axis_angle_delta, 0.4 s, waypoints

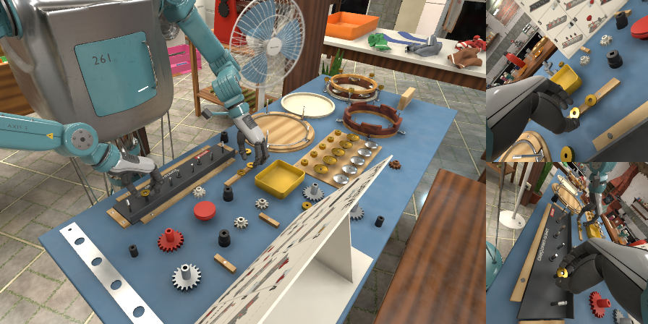R 344 -125 42, 1 0 -100, 40 92 0, 17, tips 15 31 124, 24 63 126, 7 61 125. L 452 171 32, 0 0 -100, -100 0 0, 30, tips 15 -25 124, 23 -69 125, 6 -69 125. Base. Camera 885 -393 560, -50 62 -60, 77 64 1

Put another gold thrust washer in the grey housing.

right position: 0.0 0.0 -0.8; gripper: 0.2; thumb: 0.2 1.5 -0.5; index: -0.2 -1.0 -0.3; middle: 0.0 -0.5 -0.2
left position: 0.0 0.0 -0.9; rotation: -0.63 -0.08 -0.77 0.1; gripper: 3.0; thumb: 0.0 0.0 0.0; index: 0.0 0.0 0.0; middle: 0.1 0.1 0.1
